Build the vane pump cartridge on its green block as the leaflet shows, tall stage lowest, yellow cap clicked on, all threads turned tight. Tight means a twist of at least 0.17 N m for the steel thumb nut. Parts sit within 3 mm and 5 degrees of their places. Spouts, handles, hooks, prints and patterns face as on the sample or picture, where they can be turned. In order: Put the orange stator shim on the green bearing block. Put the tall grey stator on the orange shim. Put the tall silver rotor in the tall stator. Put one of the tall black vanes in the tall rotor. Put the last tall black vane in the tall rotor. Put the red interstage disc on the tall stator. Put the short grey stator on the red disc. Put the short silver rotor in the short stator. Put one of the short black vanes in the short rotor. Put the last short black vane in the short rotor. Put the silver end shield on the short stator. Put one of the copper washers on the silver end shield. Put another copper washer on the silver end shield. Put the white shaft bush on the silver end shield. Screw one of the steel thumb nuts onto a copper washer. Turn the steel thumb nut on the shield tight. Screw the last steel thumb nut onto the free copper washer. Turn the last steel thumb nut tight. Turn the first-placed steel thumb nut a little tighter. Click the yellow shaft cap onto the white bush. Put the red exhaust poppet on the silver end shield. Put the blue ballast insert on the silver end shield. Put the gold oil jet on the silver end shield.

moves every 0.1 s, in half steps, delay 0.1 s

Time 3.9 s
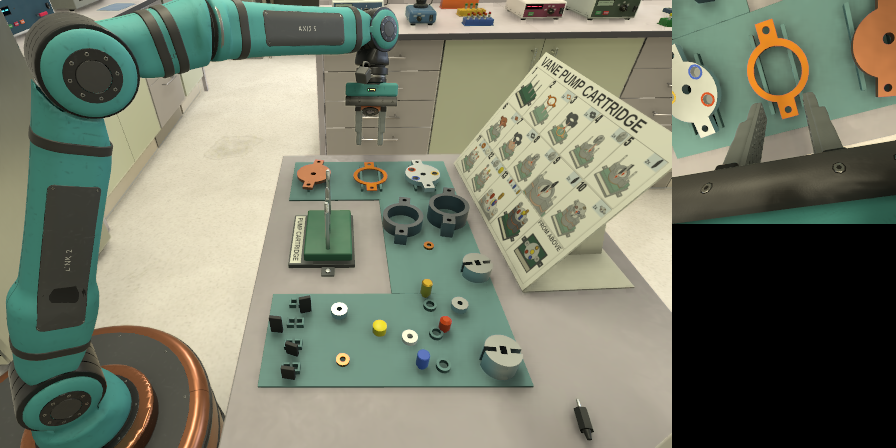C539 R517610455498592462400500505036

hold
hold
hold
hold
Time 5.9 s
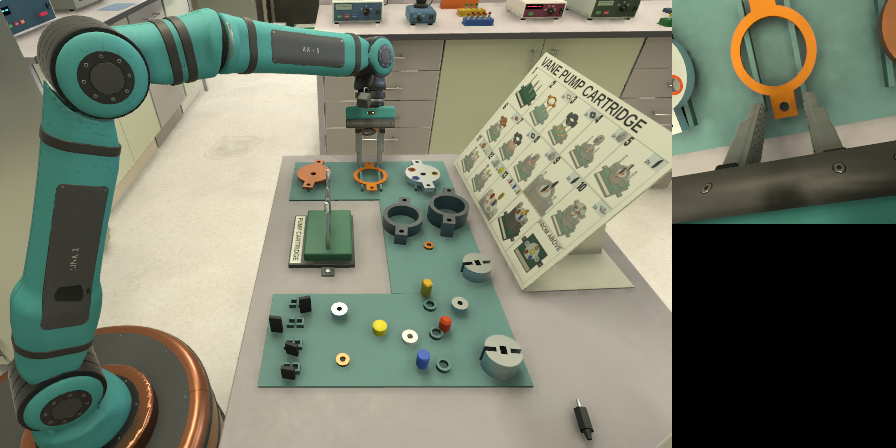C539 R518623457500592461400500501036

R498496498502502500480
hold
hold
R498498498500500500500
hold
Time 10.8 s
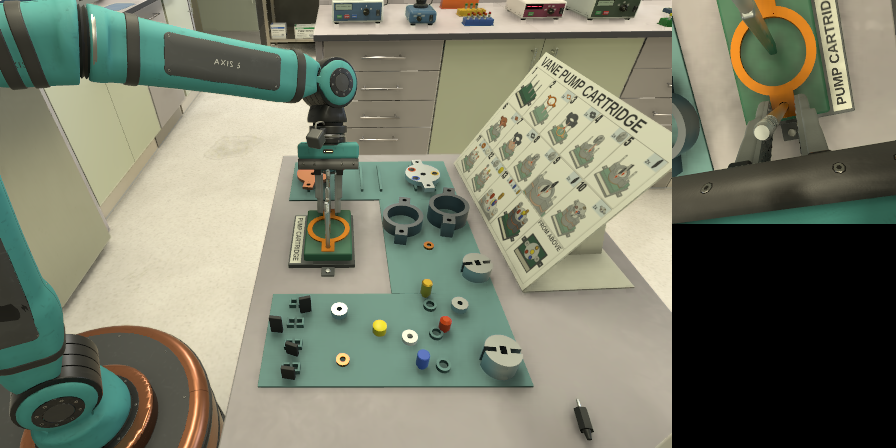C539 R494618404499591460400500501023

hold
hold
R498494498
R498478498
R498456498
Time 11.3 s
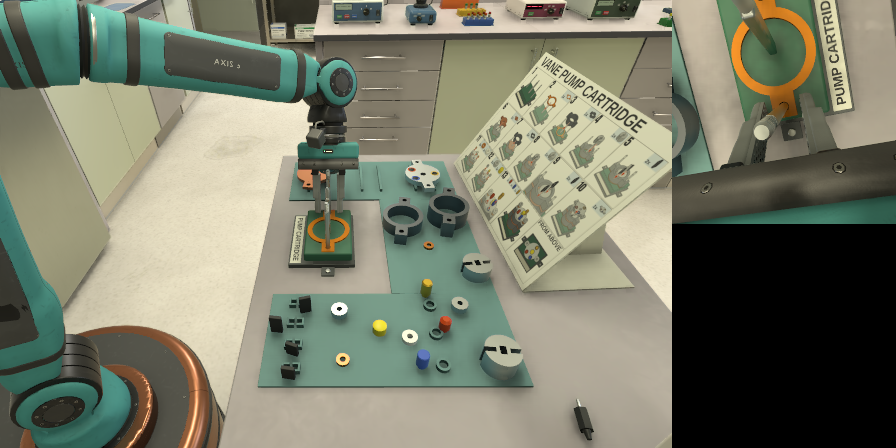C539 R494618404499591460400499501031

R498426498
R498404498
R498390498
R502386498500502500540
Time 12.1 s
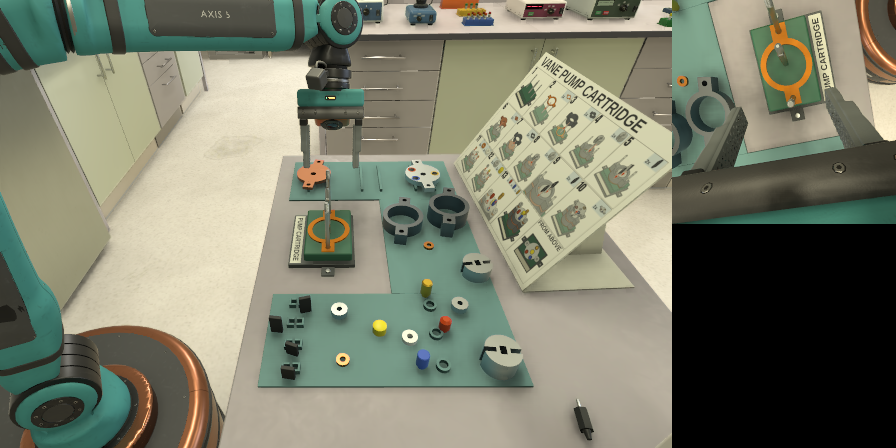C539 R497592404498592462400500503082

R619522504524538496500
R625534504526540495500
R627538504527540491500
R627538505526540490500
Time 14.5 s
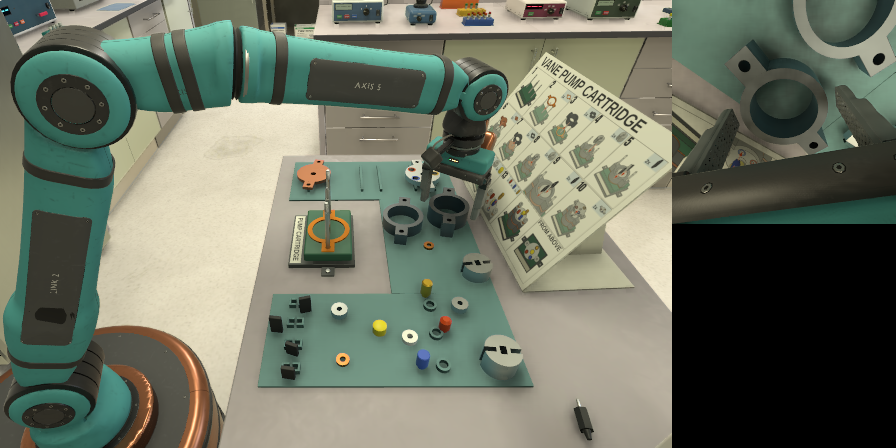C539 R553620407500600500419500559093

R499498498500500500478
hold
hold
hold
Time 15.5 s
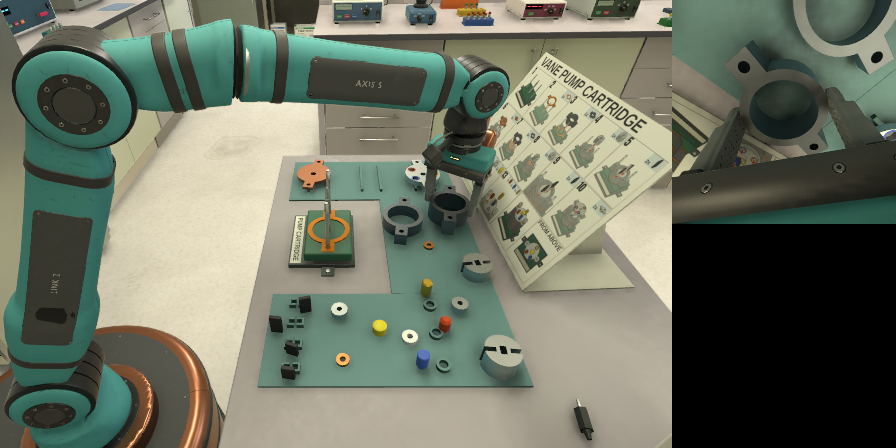C539 R553617407500600500419500559077

R425408478502492499500
R400414471502490499500
R384420467500488500500
R374424465500488500500
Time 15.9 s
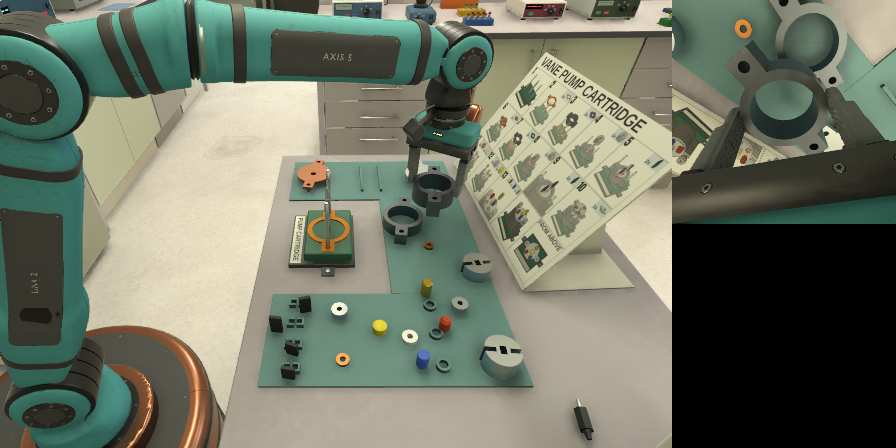C539 R541604404500600501417500556077

R373428464500488500500
R371428466500488500500
R372430463500488500500
R370432465500486500500
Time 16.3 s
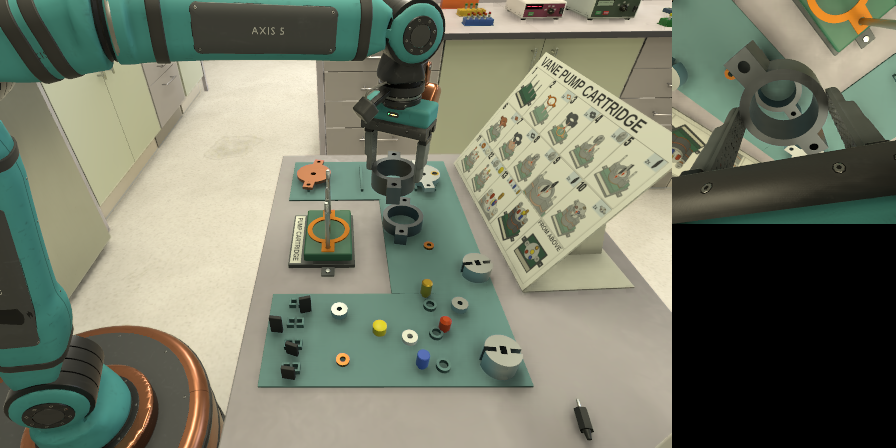C539 R521593399501600500413500550077

R369440464500486500500
R374452464500488500500
R400482472500490500500
R435508481
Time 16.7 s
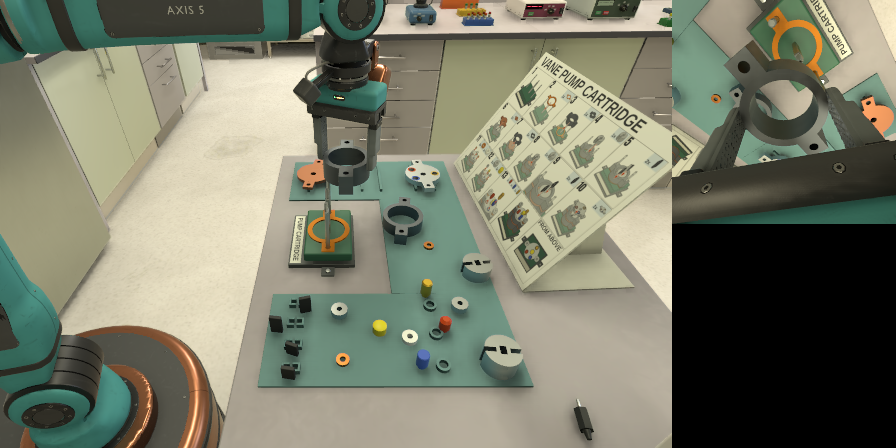C539 R500584393501600500410501543077

R469518490
hold
hold
hold
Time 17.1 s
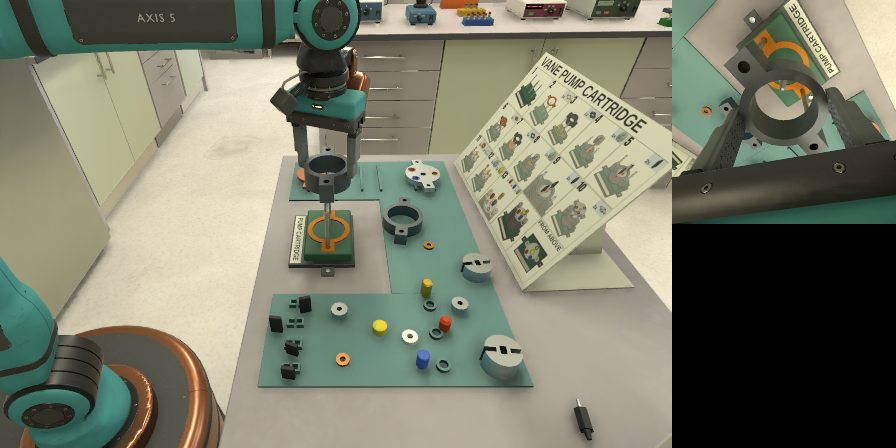C539 R495587391501600500409500542077

hold
R497500499498500501500
R496508500
R496518500
R497528499
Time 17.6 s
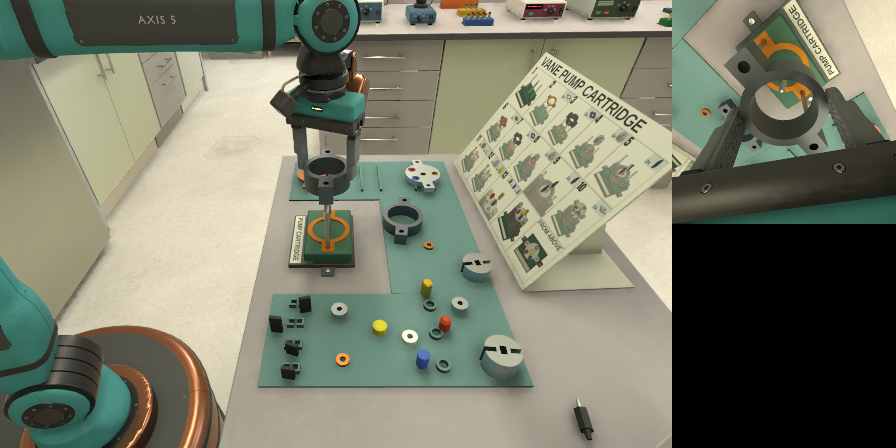C539 R494589391500600500409500542077

R497548499
R499566498
R497580499
R497586499
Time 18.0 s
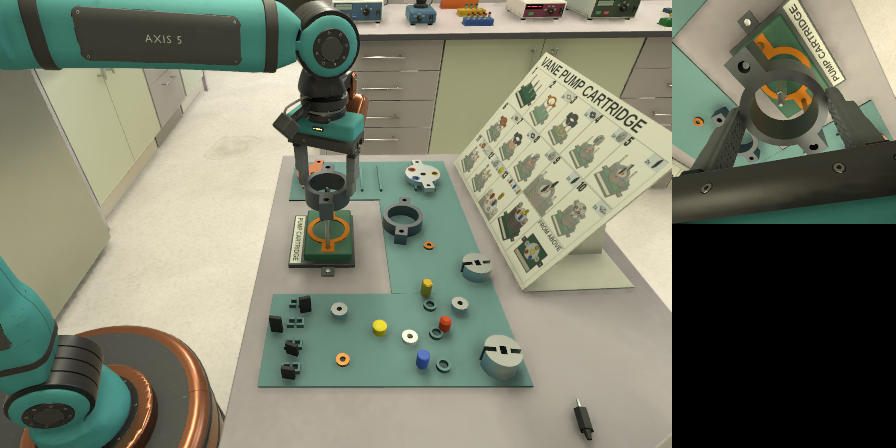C539 R494598391500600500409500542077

R497578499
R497566499
R497540499
hold
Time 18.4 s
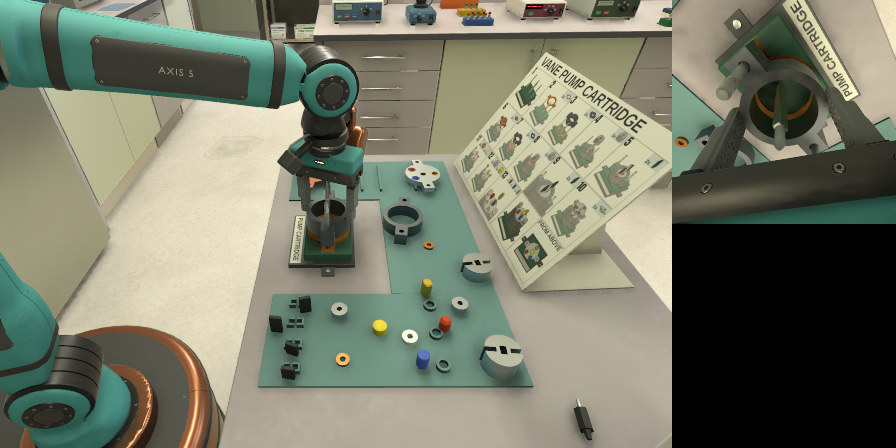C539 R494611391500600500409500542077

hold
hold
hold
R499498498500500500510
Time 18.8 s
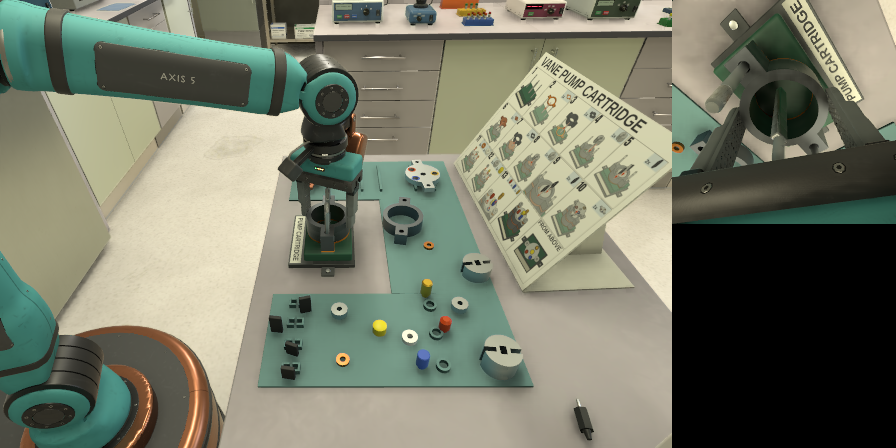C539 R494613391500600500409500542077

R499498498500500500509
hold
hold
R497496499
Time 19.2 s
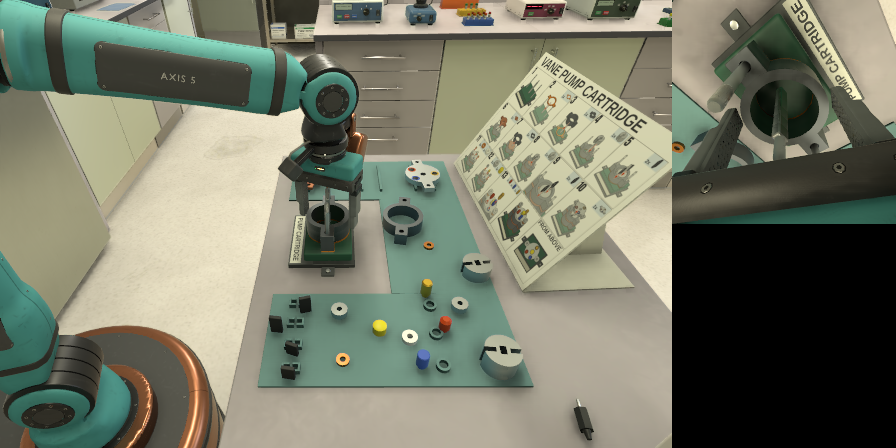C539 R494613391500600500409500542086

R497476499
R497454499
R497422499
R501400497
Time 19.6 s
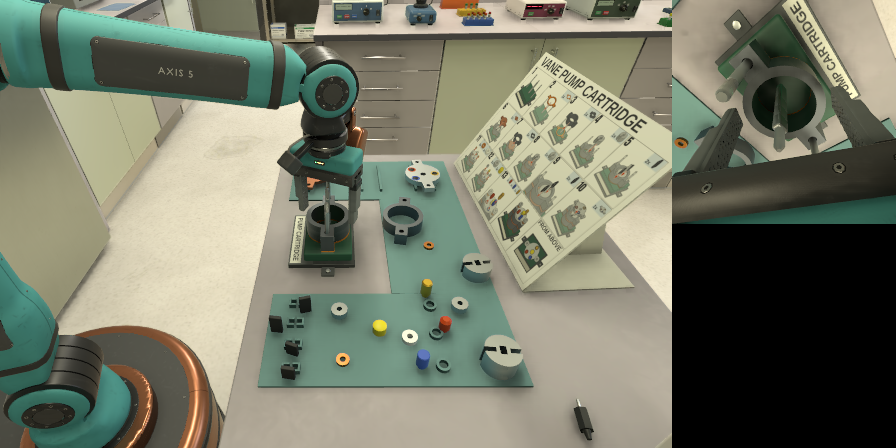C539 R494609391500600500409500542086

R509392487500502500500
R524398471500508500476
R548430443500516500500
R572462417500522500500
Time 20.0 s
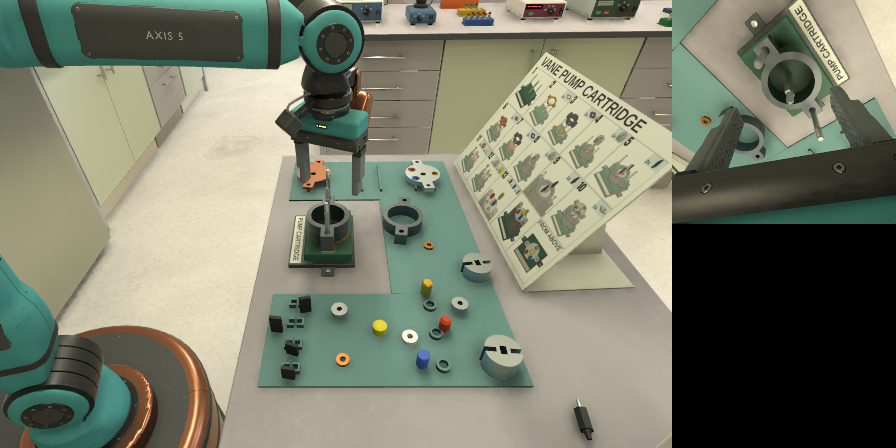C539 R497592389500600500410500544073

R587492398500526500500
R596508391500530500500
R597520389500530500500
R594528388500530500500
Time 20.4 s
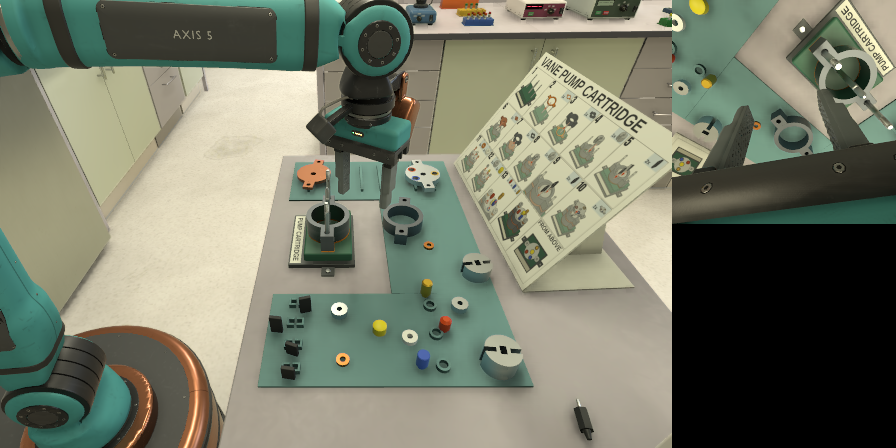C539 R511591373500600500418500557062

R596534390499530498500
R595538390499530498500
R594538391499530498500
R595538390499530499500
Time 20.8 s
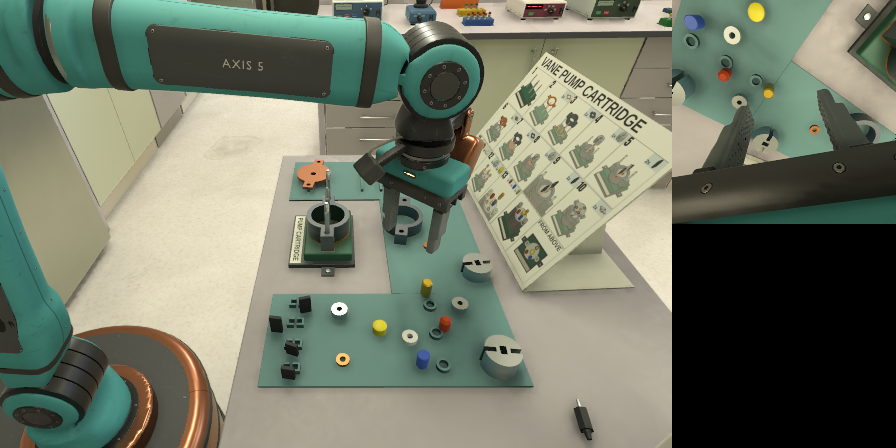C539 R527596355500600501428499570062

R594538390499530499500
R595538392499530499500
R592540395498530499500
R585544401498528499500
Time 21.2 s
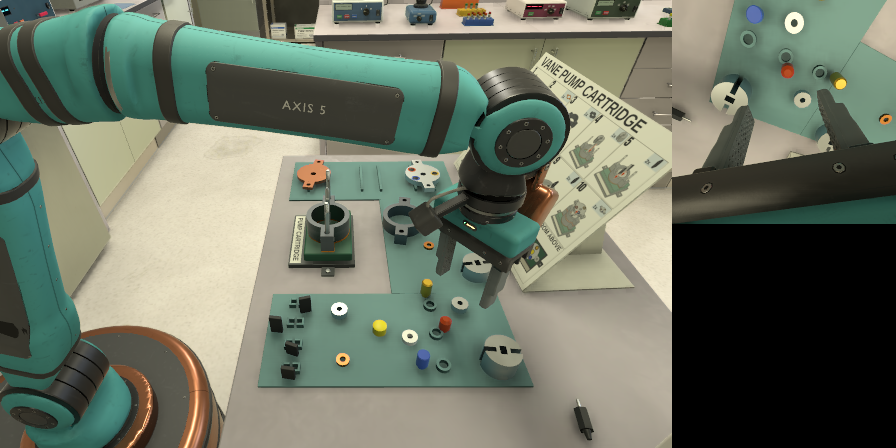C539 R542603338500600501441499581062

R563548427498520499500
R538550455500512500500
R517536480
R504518493
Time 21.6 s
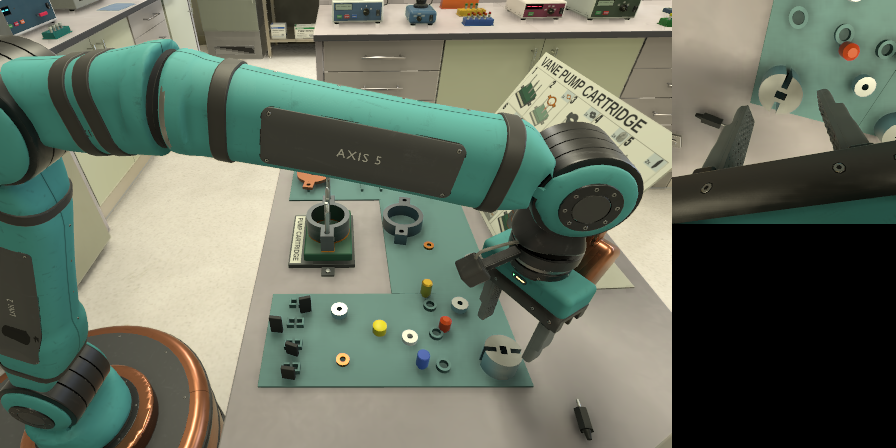C539 R553611326500600501451499587062

hold
R497502501498500499500
R499500502
hold
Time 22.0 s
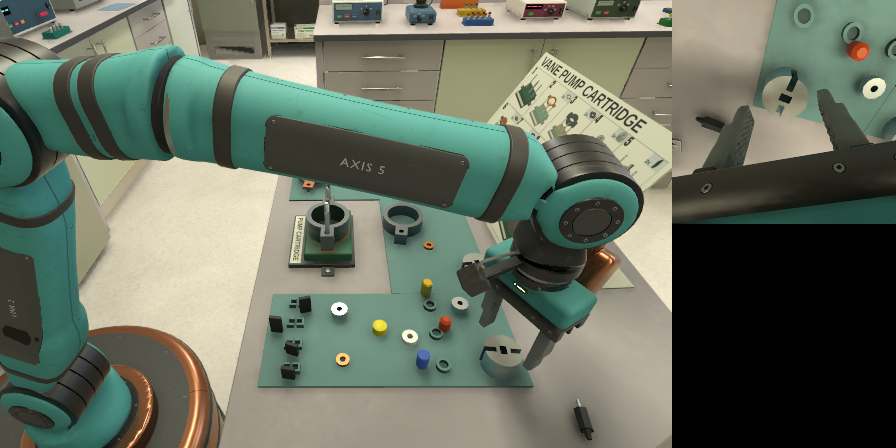C539 R553613325500600500451500587062

R499502502
R497512501
R497522501
R497528501
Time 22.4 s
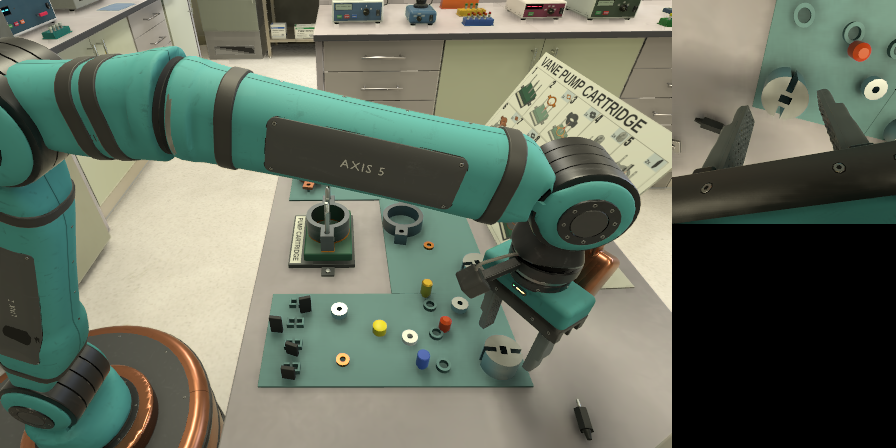C539 R553614326500600500451500587062

R499524502
R499514502
R499506502
hold
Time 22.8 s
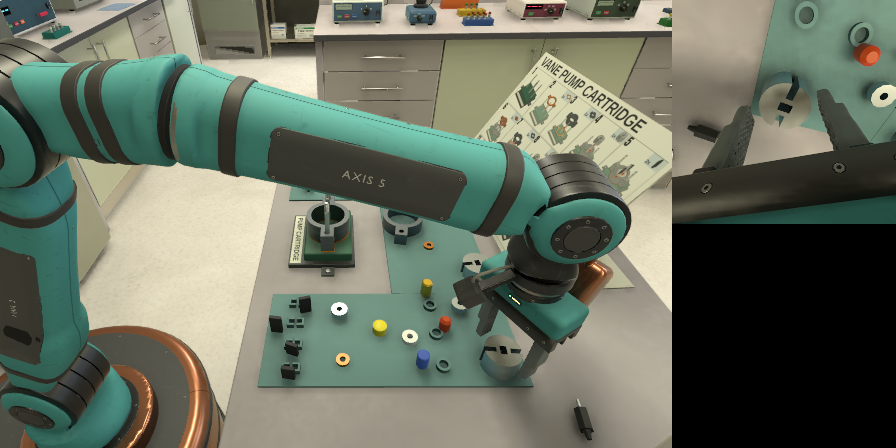C539 R553618326500600500451500587062

hold
R497498501500500500480
hold
hold
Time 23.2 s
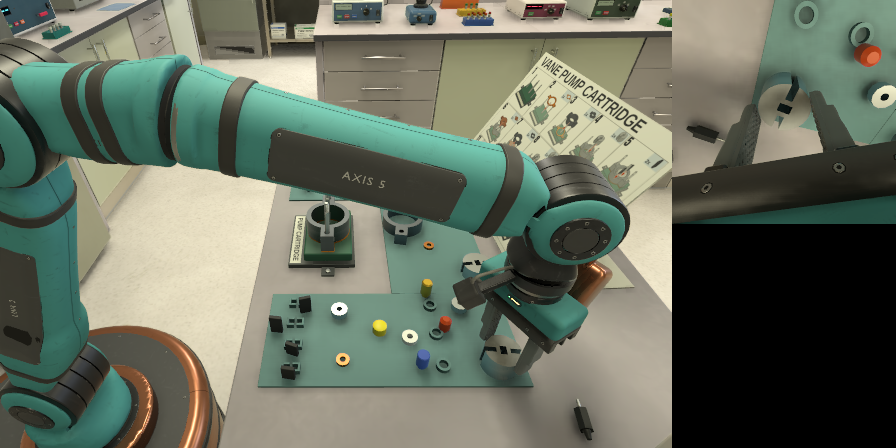C539 R553618326500600500451500587047

hold
hold
R497496501500500500492
hold
hold
hold
hold
R498496503
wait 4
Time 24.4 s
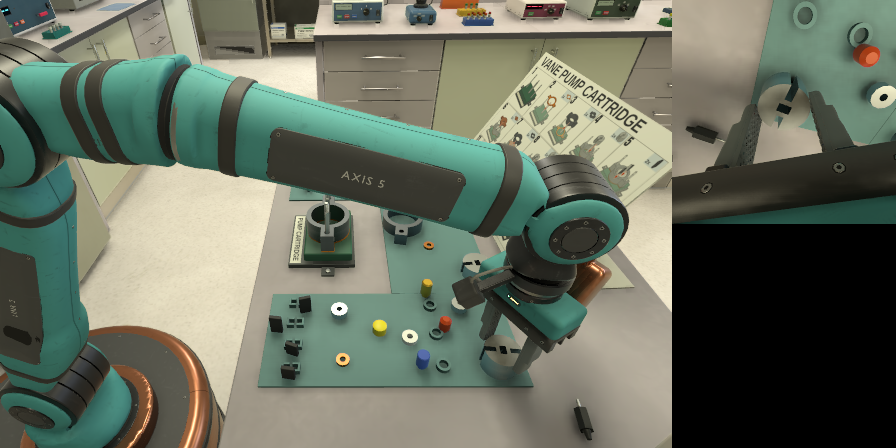C539 R553618326500600500451500587047

R497476501
R495456504
R483432518
R466420536
R443422560500498500500
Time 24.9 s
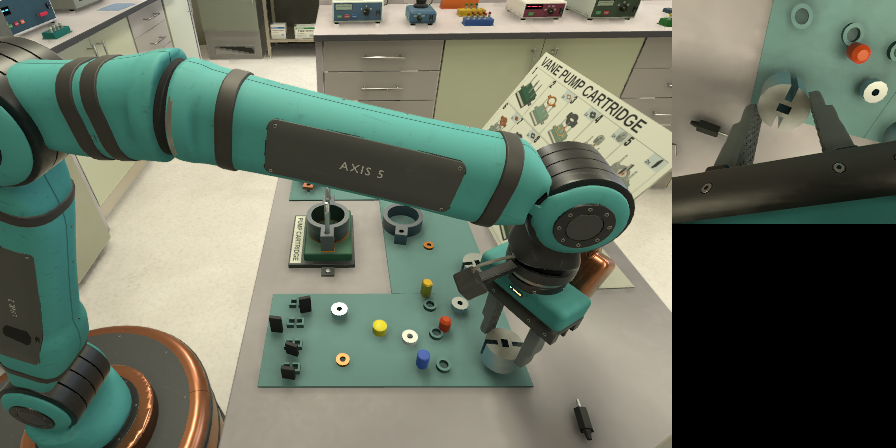C539 R552613327500600500451500587047

R424430581500496500500
R412440595500494500500
R407444601
R405446602500496500500
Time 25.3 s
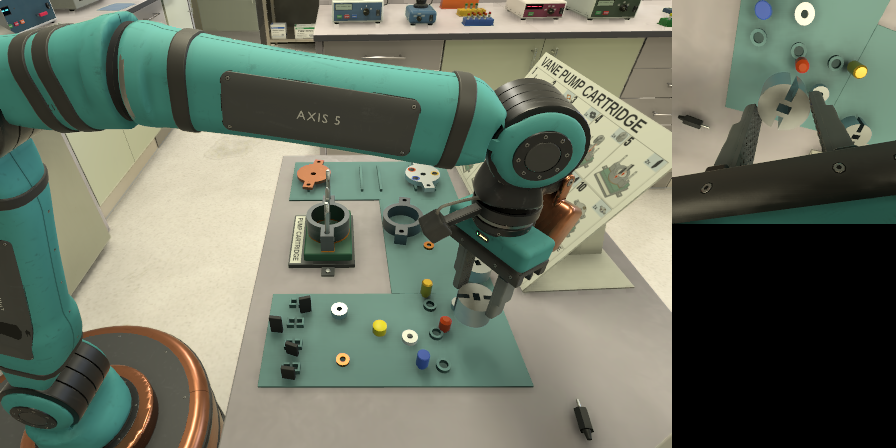C539 R542602338500600500449500586047

R405448602500496500500
R406448602500494500500
R405448602
R403446602502494501500
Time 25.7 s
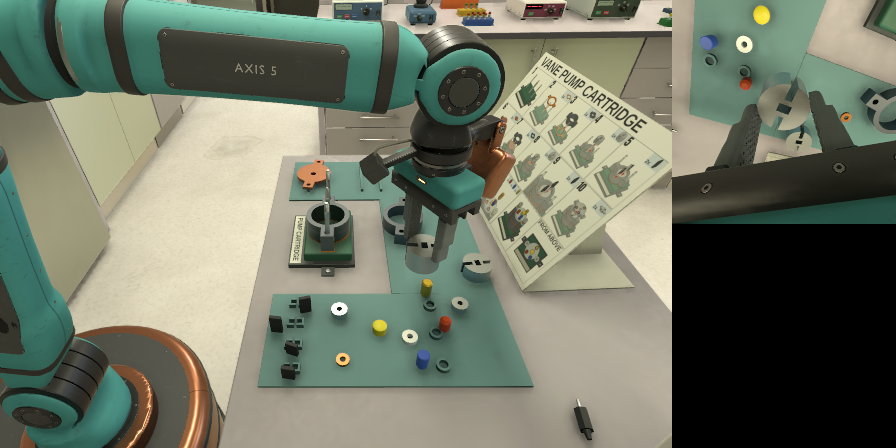C539 R527594355500600499447501585047

R404448603
R404450602503494499500
R404454602
R403462603500494500500
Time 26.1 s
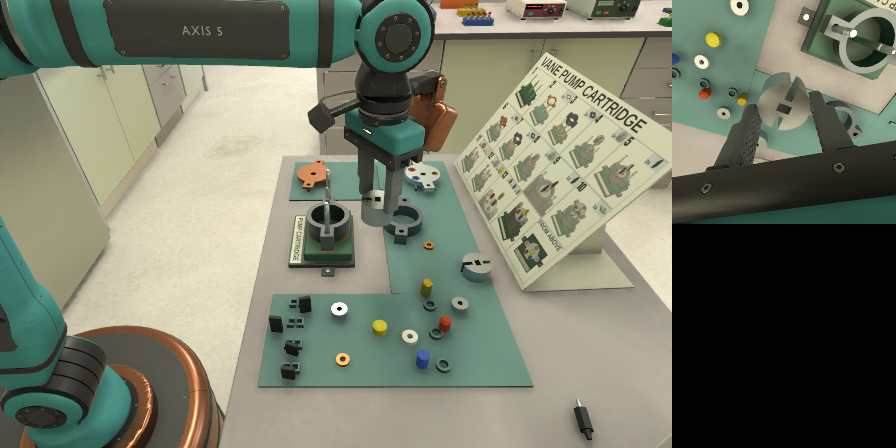C539 R512587371500600500445500583047

R407472599
R428496577500496500500
R453516550
R476522524
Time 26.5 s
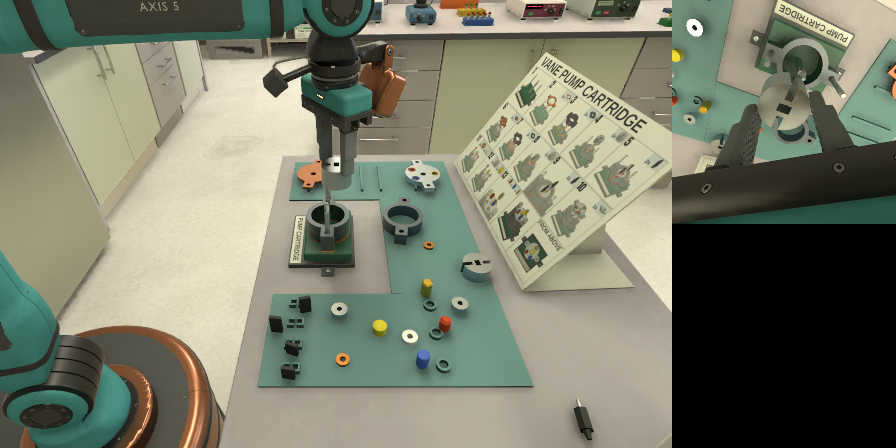C539 R497582387501600499442501582047

hold
hold
hold
hold
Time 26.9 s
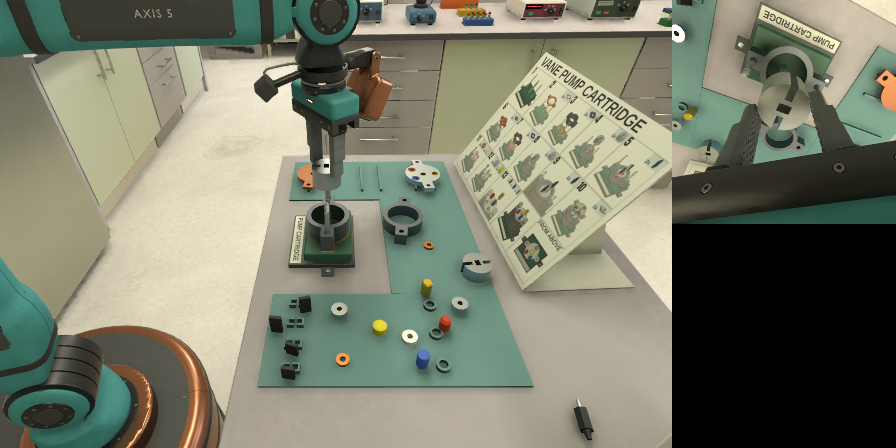C539 R494586391500600500442500582047

hold
hold
R498496499
hold
R500498497
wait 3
R497502498
R497508498
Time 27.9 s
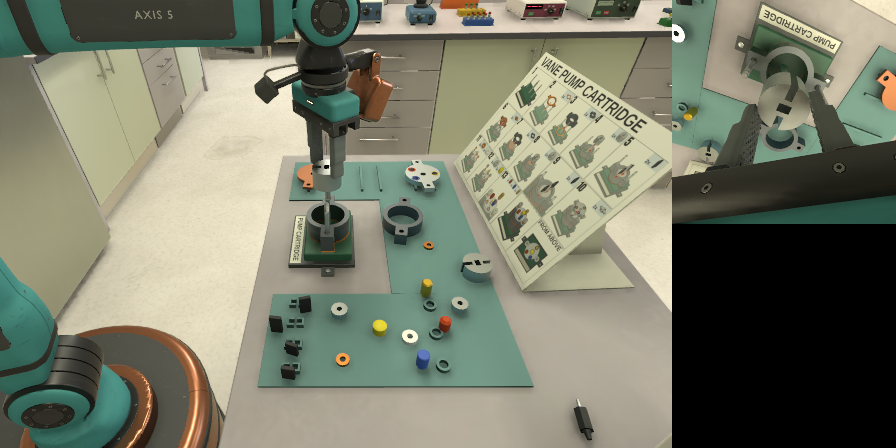C539 R494586390500600500442500582047

R497514500500498500500
R497518500
R497526500
R498536499
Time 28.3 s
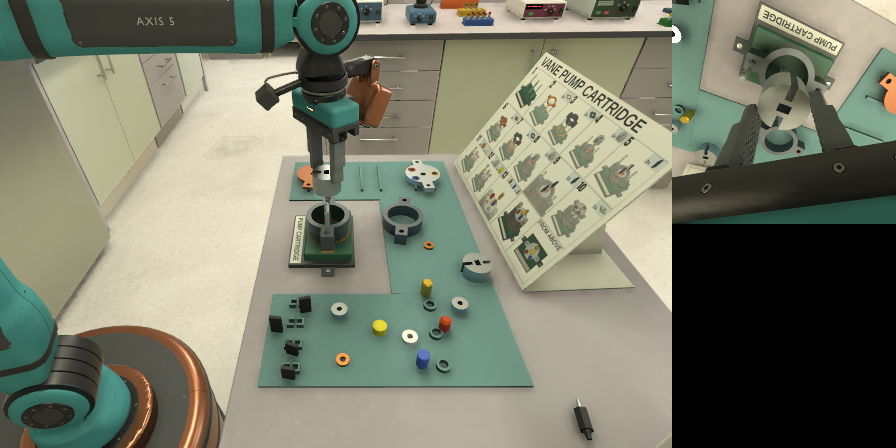C539 R494589390500600500442500581047

R498544499
R498552499
R498562499
R498570499
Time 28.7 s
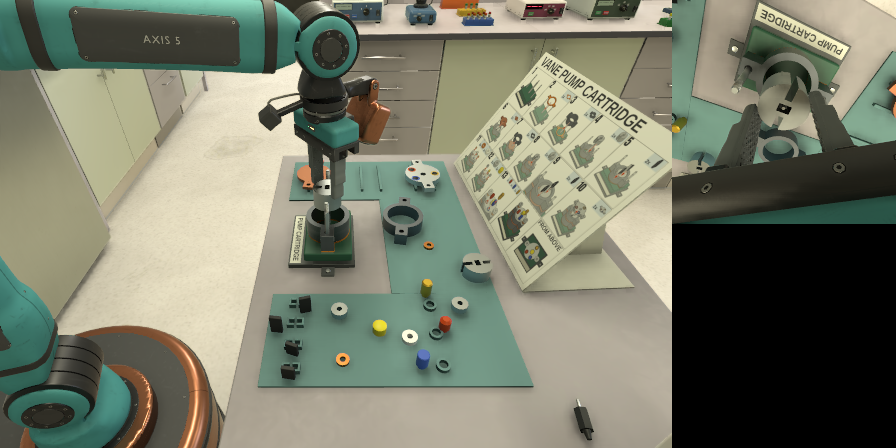C539 R494597390500600500441500581047

R498568499
R497558498
R497536498
hold
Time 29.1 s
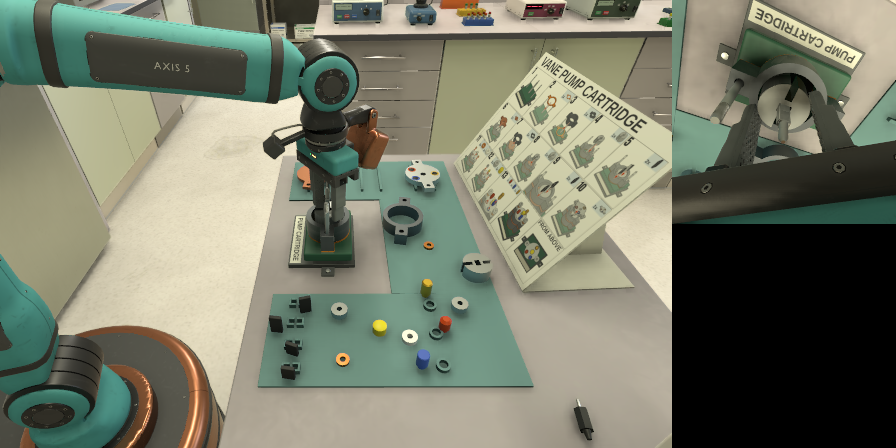C539 R494608390500600500441500581047

hold
hold
hold
R498498499500500500510
R498498499500500500509
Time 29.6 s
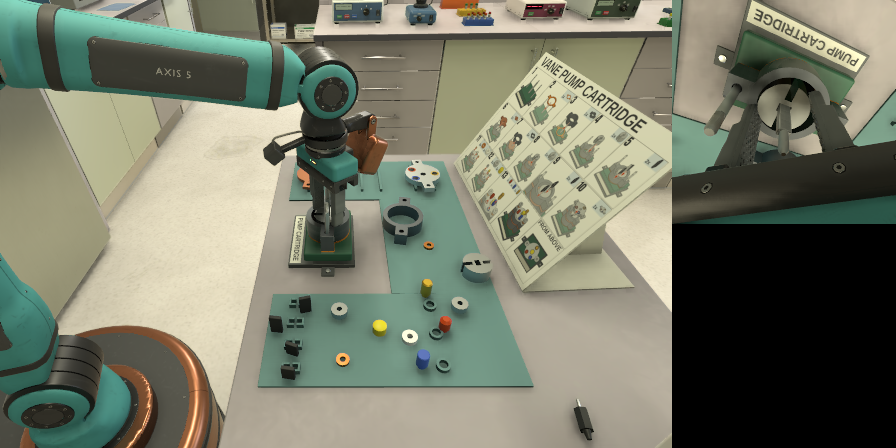C539 R494610390500600500441500581047

hold
hold
R497488500
R497470500
